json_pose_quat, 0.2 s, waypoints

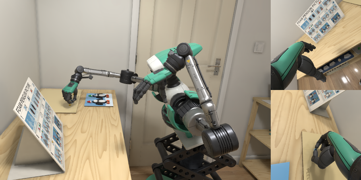R 715 -242 32, 0 1 -100, 50 87 1, 1, tips 17 34 106, 18 57 108, 7 43 69, -10 41 61, -21 40 55. L 339 331 272, 1 0 -100, -100 1 -1, 96, tips 15 12 123, 21 -106 124, 4 -106 125, -13 -107 122, -28 -104 102. Base. Camera 528 1135 561, -15 -94 -29, -99 13 7
{"right": {"position": [0.715, -0.242, 0.032], "rotation": [0.001, -0.259, -0.966, -0.004], "gripper": 0.001, "thumb": [0.017, 0.034, 0.106], "index": [0.018, 0.057, 0.108], "middle": [0.007, 0.043, 0.069], "ring": [-0.010, 0.041, 0.061], "little": [-0.021, 0.040, 0.055]}, "left": {"position": [0.339, 0.331, 0.272], "rotation": [0.003, -0.705, 0.709, -0.004], "gripper": 0.096, "thumb": [0.015, 0.012, 0.123], "index": [0.021, -0.106, 0.124], "middle": [0.004, -0.106, 0.125], "ring": [-0.013, -0.107, 0.122], "little": [-0.028, -0.104, 0.102]}, "base": [0.000, 0.000, 0.000]}

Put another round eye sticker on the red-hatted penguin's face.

{"right": {"position": [0.645, -0.285, 0.051], "rotation": [0.002, -0.256, -0.967, 0.001], "gripper": 0.000, "thumb": [0.018, 0.037, 0.105], "index": [0.018, 0.055, 0.107], "little": [-0.021, 0.040, 0.056]}, "left": {"position": [0.339, 0.330, 0.273], "rotation": [0.000, -0.707, 0.707, 0.000]}}
